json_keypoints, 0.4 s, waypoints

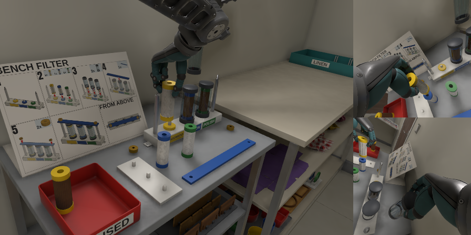R 350 -171 315, 0 -1 -100, 50 86 0, 50, tips 14 11 124, 24 75 125, 6 76 125, -10 43 56. L 152 154 238, 0 0 -100, -100 -4 0, 30, tips 15 -25 124, 24 -71 125, 6 -70 125, -10 -42 58. Base. Camera -324 630 487, 61 -66 -44, -70 -71 9
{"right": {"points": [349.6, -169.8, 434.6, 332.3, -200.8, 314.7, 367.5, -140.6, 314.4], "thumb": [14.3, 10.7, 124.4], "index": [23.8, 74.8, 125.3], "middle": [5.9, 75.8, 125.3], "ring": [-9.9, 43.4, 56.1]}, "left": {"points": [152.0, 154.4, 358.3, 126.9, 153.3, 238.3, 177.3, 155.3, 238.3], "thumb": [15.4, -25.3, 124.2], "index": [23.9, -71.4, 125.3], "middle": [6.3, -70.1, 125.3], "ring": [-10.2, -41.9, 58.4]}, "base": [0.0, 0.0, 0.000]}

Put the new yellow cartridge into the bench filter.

{"right": {"points": [349.8, -169.9, 434.9, 336.2, -194.3, 315.0, 363.8, -147.1, 314.8], "thumb": [16.0, 31.7, 121.4], "index": [22.0, 65.0, 123.4], "middle": [5.8, 65.0, 122.3], "ring": [-9.9, 42.7, 56.4]}, "left": {"points": [219.9, 75.5, 338.6, 202.2, 74.6, 218.6, 237.6, 75.2, 218.6], "thumb": [16.2, -31.0, 123.1], "index": [23.2, -66.3, 124.6], "middle": [6.0, -68.6, 124.9], "ring": [-10.2, -41.9, 58.1]}}
